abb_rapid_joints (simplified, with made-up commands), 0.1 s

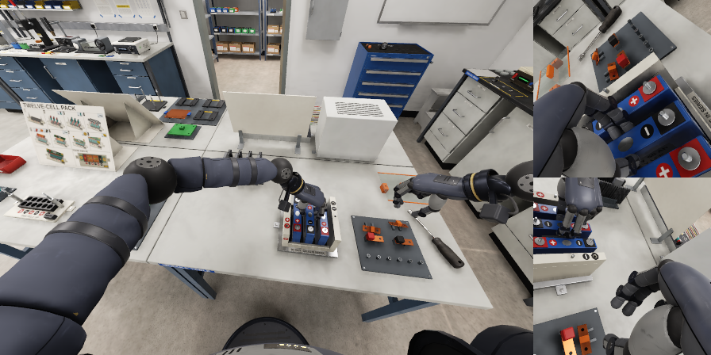R joints 112 105 -113 122 97 -56 -21, 391 -400 243, 0 0 -100, 82 57 0, 27, tips 15 26 124, 24 68 125, 6 68 125, -10 40 66, -21 39 60. L joints 78 1 -104 71 111 -39 -44, 466 -173 106, -1 -6 -100, 17 98 -6, 21, tips 15 -29 124, 24 -65 126, 6 -65 125, -10 -43 56, -22 -42 51. Torso joints 866. Base. Camera 130 -5 676, 67 -4 -74, -5 -100 0
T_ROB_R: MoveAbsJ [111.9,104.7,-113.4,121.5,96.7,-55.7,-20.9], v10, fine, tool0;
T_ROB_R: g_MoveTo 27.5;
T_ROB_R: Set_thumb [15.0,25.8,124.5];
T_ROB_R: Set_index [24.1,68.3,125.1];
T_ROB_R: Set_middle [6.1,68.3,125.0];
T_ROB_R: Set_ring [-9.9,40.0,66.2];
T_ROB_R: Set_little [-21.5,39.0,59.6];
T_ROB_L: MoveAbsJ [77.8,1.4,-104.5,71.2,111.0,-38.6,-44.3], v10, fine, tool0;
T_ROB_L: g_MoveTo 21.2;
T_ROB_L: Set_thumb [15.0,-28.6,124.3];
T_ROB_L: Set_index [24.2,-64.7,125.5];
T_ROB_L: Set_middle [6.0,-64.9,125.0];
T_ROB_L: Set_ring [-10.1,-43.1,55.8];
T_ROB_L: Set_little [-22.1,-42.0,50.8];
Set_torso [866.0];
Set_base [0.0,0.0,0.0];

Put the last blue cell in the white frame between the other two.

T_ROB_R: MoveAbsJ [111.9,104.7,-113.4,121.4,96.8,-55.7,-21.0], v10, fine, tool0;
T_ROB_R: g_MoveTo 28.0;
T_ROB_R: Set_thumb [14.9,25.3,124.4];
T_ROB_R: Set_ring [-9.9,40.0,66.3];
T_ROB_R: Set_little [-21.3,39.0,59.7];
T_ROB_L: MoveAbsJ [77.8,1.3,-104.7,71.2,111.0,-38.6,-44.3], v20, fine, tool0;
T_ROB_L: g_MoveTo 6.6;
T_ROB_L: Set_thumb [18.0,-54.4,114.7];
T_ROB_L: Set_index [21.8,-50.4,120.8];
T_ROB_L: Set_middle [5.4,-53.8,120.4];
T_ROB_L: Set_ring [-10.4,-42.5,56.1];
T_ROB_L: Set_little [-21.5,-41.5,51.1];
Set_base [-0.1,0.0,0.0];
